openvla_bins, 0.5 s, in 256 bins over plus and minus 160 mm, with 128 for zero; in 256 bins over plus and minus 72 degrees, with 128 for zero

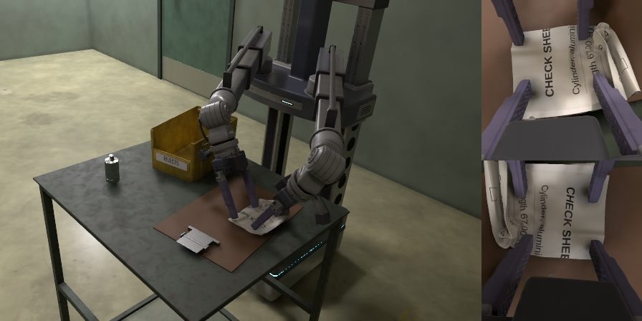R 9 118 1056, 29 95 12, -69 30 -66, 64. L 63 139 1022, -45 54 71, 69 -29 67, 69. Camera 623, 9 -88 -47

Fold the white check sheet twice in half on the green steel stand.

128 130 129 128 128 128 204 128 129 129 128 128 128 220
